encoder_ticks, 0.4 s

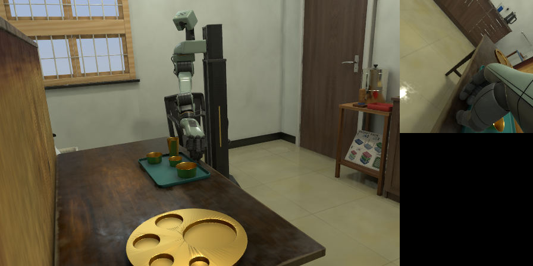R joints -84 54 60 6 -76 -25, 138 798 742, 17 5 -99, -27 96 0, 24, tips 20 35 148, 31 77 150, 8 77 150, -13 48 79. Torso joints 364. Base. Camera 280 2086 1185, -13 -96 -25, -99 15 -5
1093,2660,2730,2114,1182,1767,24,20,35,148,31,77,150,8,77,150,-13,48,79,364,0,0,2048

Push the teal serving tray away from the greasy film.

1119,2684,2682,2130,1205,1740,24,20,35,148,31,77,150,8,78,150,-13,48,80,364,0,0,2048
